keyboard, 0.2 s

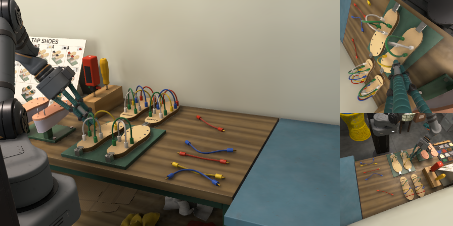R -290 531 1242, 61 79 -6, -46 29 -84, 14. Base. Camera 598, -2 39 92, 100 6 0

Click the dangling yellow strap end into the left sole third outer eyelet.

> f3 l1 x14
